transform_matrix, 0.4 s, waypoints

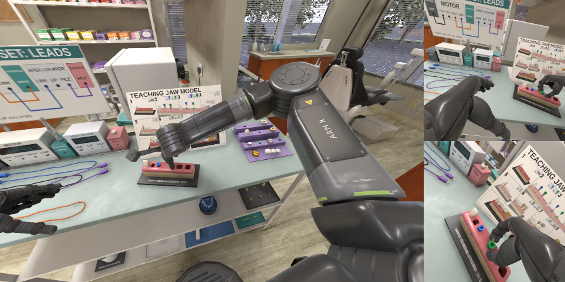R 478 -8 79, 0 0 -100, 99 11 0, 24, tips 15 27 124, 23 66 126, 7 66 126, -10 40 66, -21 39 60. L 356 267 172, 18 -68 -71, -97 -26 0, 96, tips 15 12 123, 21 -106 124, 4 -106 125, -13 -107 122, -28 -104 102. Base. Head -21 39. Camera 90 -28 512, 70 -27 -66, -35 -94 2
right matrix: -0.111 0.994 -0.001 0.478 0.994 0.111 -0.003 -0.008 -0.003 -0.002 -1.000 0.079; gripper: 0.024; thumb: 0.015 0.027 0.124; index: 0.023 0.066 0.126; middle: 0.007 0.066 0.126; ring: -0.010 0.040 0.066; little: -0.021 0.039 0.060
left matrix: 0.183 -0.966 0.184 0.356 -0.681 -0.259 -0.684 0.267 0.709 0.000 -0.706 0.172; gripper: 0.096; thumb: 0.015 0.012 0.123; index: 0.021 -0.106 0.124; middle: 0.004 -0.106 0.125; ring: -0.013 -0.107 0.122; little: -0.028 -0.104 0.102
base: 0.000 0.000 0.000
head: -0.359 0.688

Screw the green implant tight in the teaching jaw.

right matrix: -0.746 0.666 -0.004 0.477 0.666 0.746 -0.005 -0.010 -0.001 -0.007 -1.000 0.077; gripper: 0.023; thumb: 0.014 0.028 0.124; ring: -0.010 0.040 0.065
left matrix: 0.187 -0.965 0.185 0.356 -0.685 -0.263 -0.680 0.267 0.705 0.001 -0.710 0.172
